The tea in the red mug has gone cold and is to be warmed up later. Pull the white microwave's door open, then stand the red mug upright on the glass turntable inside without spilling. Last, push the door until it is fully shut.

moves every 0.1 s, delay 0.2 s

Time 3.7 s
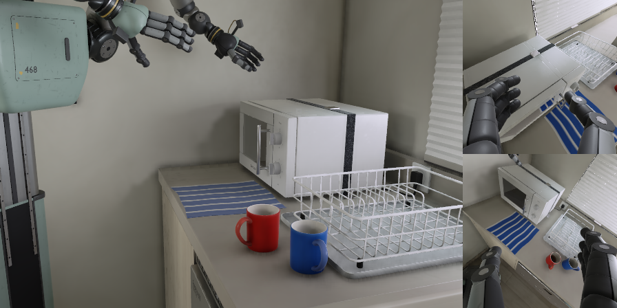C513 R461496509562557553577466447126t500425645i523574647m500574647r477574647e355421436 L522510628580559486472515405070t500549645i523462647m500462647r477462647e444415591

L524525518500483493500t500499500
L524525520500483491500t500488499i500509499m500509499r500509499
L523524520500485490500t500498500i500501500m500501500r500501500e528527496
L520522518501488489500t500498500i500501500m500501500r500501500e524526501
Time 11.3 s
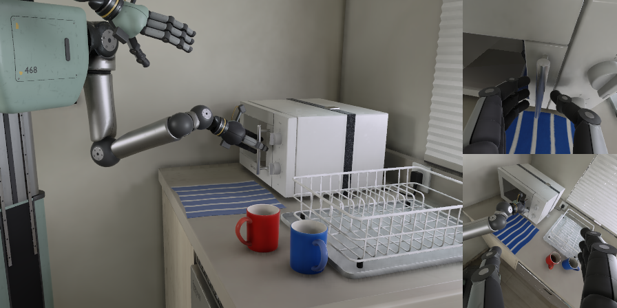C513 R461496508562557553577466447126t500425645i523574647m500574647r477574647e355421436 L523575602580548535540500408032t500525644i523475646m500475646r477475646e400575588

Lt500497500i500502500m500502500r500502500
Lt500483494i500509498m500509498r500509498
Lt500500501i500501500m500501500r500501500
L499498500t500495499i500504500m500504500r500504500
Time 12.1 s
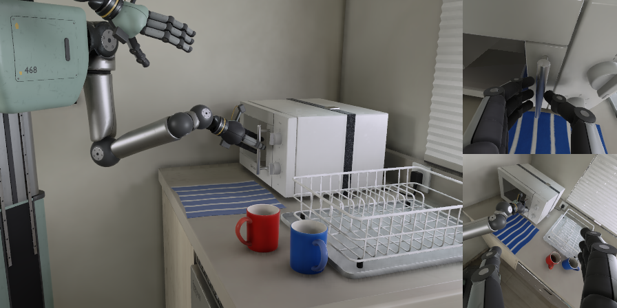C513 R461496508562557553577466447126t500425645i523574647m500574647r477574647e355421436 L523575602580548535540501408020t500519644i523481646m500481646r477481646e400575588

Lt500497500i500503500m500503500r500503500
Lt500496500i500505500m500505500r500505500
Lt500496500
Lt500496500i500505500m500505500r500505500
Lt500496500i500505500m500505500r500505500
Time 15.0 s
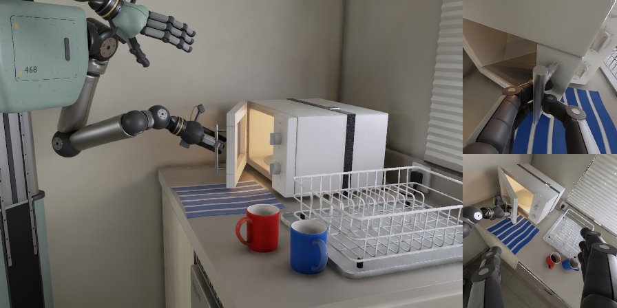C513 R461496509562557553577466447126t500425645i523574647m500574647r477574647e355421436 L489575604582548532536501407000t500501640i523511638m500491647r477493646e364569601

L498500496
R498499499
Lt500490494i500498502m500511496r500511495
Lt500500499i500501500m500501500r500501500
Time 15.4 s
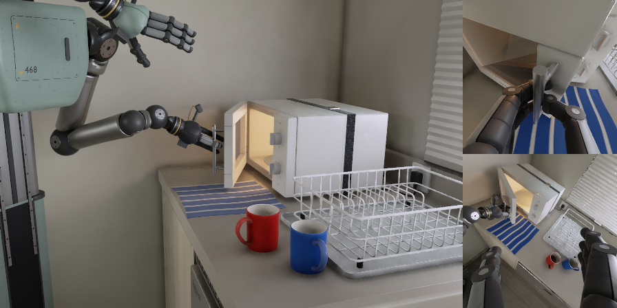C513 R462496508562557553577466447126t500425645i523574647m500574647r477574647e356421436 L489575604582547532535501406000t500501640i523510638m500491647r477493646e364569601

Lt500501500i500499500m500499500r500499500
hold
Lt500500499i500499500r500501499
Lt500501500i500499500m500500499r500501499
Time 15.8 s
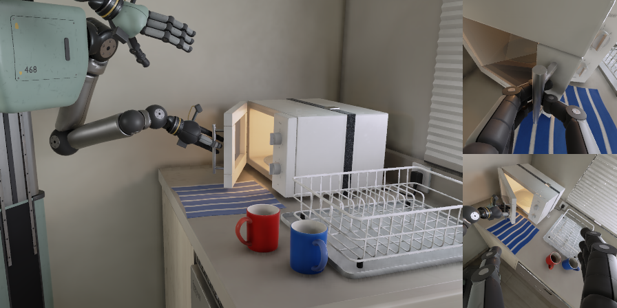C513 R461496508562557553577466447126t500425645i523574647m500574647r477574647e355421436 L488575604582548531535500407000t500502641i523509639m500489648r477489648e364569600

Lt500505500i500495500m500496499r500499498
Lt500512502i500483504m500493499r500495497
L498500499500500500500t500517504i500472507m500491500r500491498
Lt500517504i500465507m500491500r500489498
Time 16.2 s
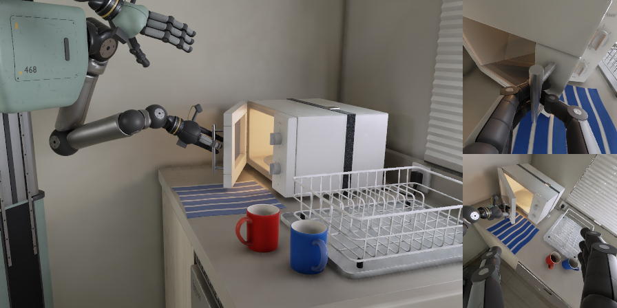C513 R461496508562557553577466447126t500425645i523574647m500574647r477574647e355421436 L488575603582548531535500406001t500505641i523506638m500487647r477486647e364569600

Lt500513503i500475504m500494500r500490499
Li500492502m500497500r500496501
Li500502501r500500502
Li500505500r500502501
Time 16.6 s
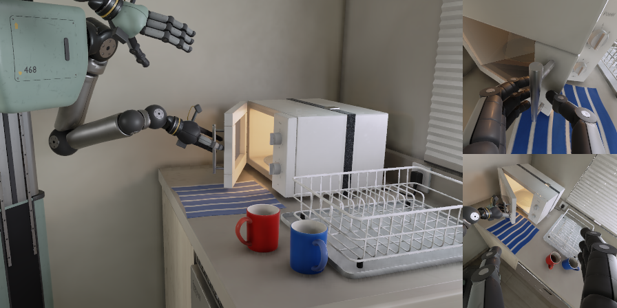C513 R461496508562557553577466447126t500425645i523574647m500574647r477574647e355421436 L488575603582548531535500406027t500522645i523472646m500477647r477475645e363569600

L495499501501501499500
L487497502503501496500i500502500r500502500e484492516
L478494501504502494500e472484522
L471491497503503492500e464477524
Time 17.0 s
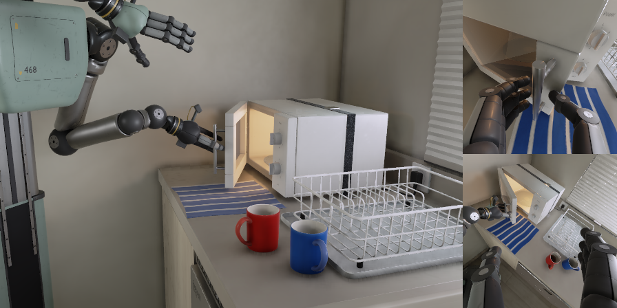C513 R461496508562557553577466447126t500425645i523574647m500574647r477574647e355421436 L487574603583547531535501406029t500524645i523476646m500477647r477476647e360567603

L474493490502504492500
L483498481500506493500
L500503472497507495500
L518507465495507498500
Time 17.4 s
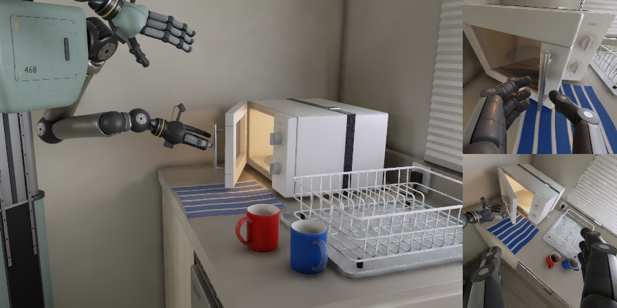C513 R461496508562557553577466447126t500425645i523574647m500574647r477574647e355421436 L476571600589536529530501405029t500524645i523477647m500477647r477477647e347558612

L532504465495506500500
L542498471496504501500
L547491478
L548486485499499500500
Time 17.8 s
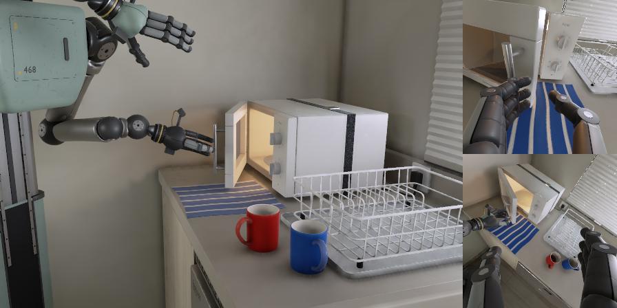C513 R461496508562557553577466447126t500425645i523574647m500574647r477574647e356421436 L486573586592535518522494403029t500524645i523477647m500477647r477477647e359567605

L547481491500497498500e556517466
L546476498501494497500e556511467
L543471508503491496500e555505467
L538468517505488495500
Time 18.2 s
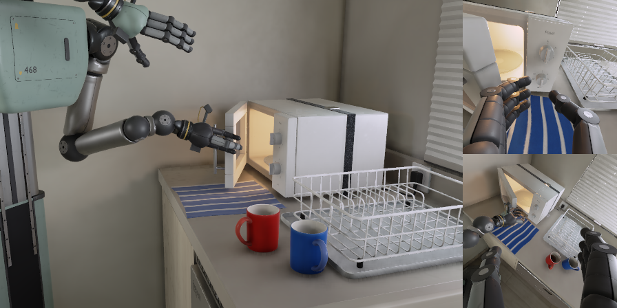C513 R461496508562557553577466447126t500425645i523574647m500574647r477574647e355421436 L508567579592534520524493403029t500524645i523477647m500477647r477477647e383574589

L530472525508486494500
L523476530510486495500
L512483527509488496500
L499492518507490496500
